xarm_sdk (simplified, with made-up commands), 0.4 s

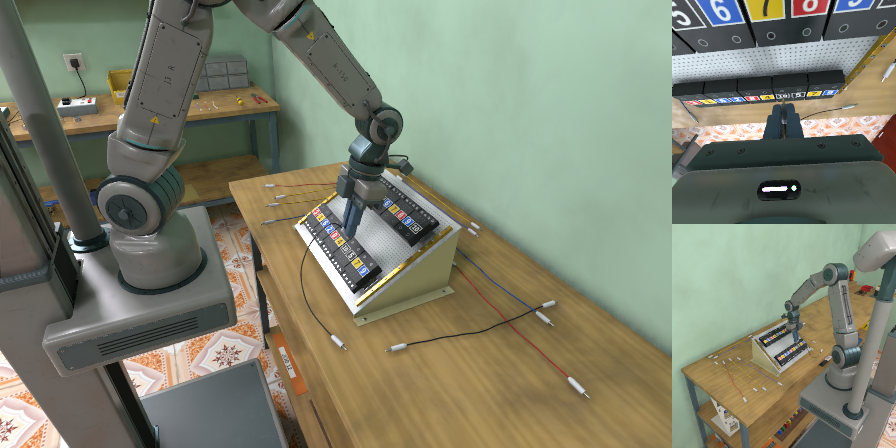R 423 -89 123, -23 1 -97, 1 -100 -1, 7. Base. Camera 124 -675 564, 35 76 -55, 91 -41 1
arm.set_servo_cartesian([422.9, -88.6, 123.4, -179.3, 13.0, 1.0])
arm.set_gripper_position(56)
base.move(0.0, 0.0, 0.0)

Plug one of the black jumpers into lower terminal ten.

arm.set_servo_cartesian([426.4, -86.9, 116.7, -180.0, 13.1, 0.8])
arm.set_gripper_position(0)
